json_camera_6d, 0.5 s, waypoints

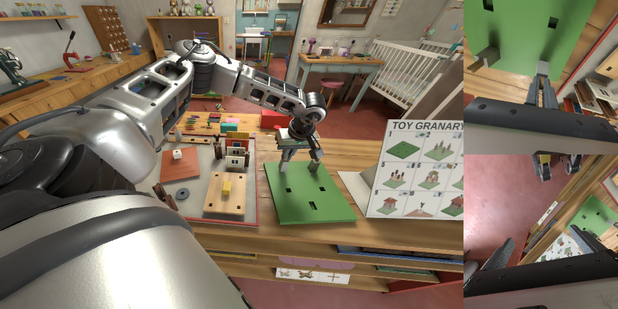R 362 75 60, 0 73 68, -73 -47 50, 110. L 195 6 551, 0 57 82, -100 3 -3, 8. Base. Head 43 43. Camera 480, 0 -73 -68
{"right": {"position": [0.362, 0.075, 0.060], "rotation": [-0.686, 0.496, -0.533, -0.728, -0.467, 0.502], "gripper": 0.110}, "left": {"position": [0.195, 0.006, 0.551], "rotation": [0.043, 0.823, -0.566, -0.999, 0.033, -0.027], "gripper": 0.008}, "base": [0.000, 0.000, 0.000], "head": [0.756, 0.750]}

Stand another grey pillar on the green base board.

{"right": {"position": [0.362, 0.075, 0.059], "rotation": [-0.686, 0.496, -0.533, -0.728, -0.467, 0.502], "gripper": 0.110}, "left": {"position": [0.195, 0.015, 0.560], "rotation": [0.043, 0.823, -0.566, -0.999, 0.034, -0.027], "gripper": 0.000}, "base": [0.000, 0.000, 0.000], "head": [0.755, 0.750]}
